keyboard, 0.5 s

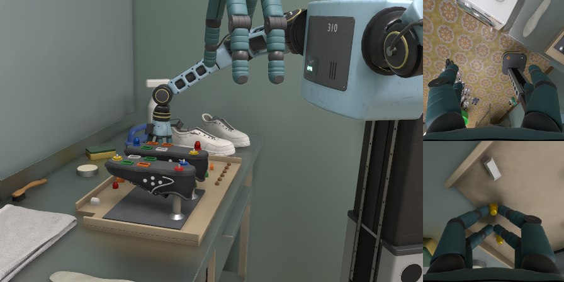R -169 484 1415, -7 100 -6, 63 0 -77, 12, tips 18 -14 131, 19 14 131, -19 7 128, -19 -7 128. L 33 51 486, 0 100 0, -23 0 97, 112, tips 19 66 131, 19 -66 131, -19 -66 131, -19 66 131. Base. Camera 1413, 1 28 96, 100 -3 0

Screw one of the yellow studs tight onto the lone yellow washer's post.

R> a1 r16 s1 x12 thumb 0 0 1 index 0 1 1 middle 0 1 1 ring 0 -1 1
